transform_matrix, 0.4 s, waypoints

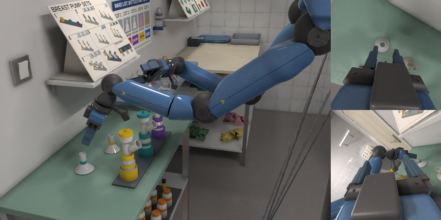R 649 31 1132, 44 89 5, 68 -30 -67, 94. L 775 216 946, 45 11 -88, 25 -97 1, 44. Base. Camera 189 1126 1485, 28 -88 -39, -95 -30 -2
right matrix: 0.586 0.678 0.444 0.649 -0.333 -0.298 0.894 0.031 0.739 -0.672 0.051 1.132; gripper: 0.094
left matrix: 0.855 0.252 0.454 0.775 0.225 -0.968 0.113 0.216 0.468 0.005 -0.884 0.946; gripper: 0.044
base: 0.000 0.000 0.000

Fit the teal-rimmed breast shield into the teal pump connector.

right matrix: 0.584 0.679 0.445 0.649 -0.334 -0.298 0.894 0.030 0.740 -0.671 0.053 1.132
left matrix: 0.859 0.260 0.442 0.790 0.232 -0.966 0.118 0.230 0.457 0.001 -0.889 0.907
